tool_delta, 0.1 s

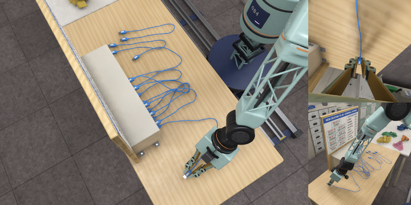R 130 1024 57, -37 86 -35, 68 0 -73, 15. Camera 1093, -2 94 33, 100 2 0

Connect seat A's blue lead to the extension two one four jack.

R489501448501501502485
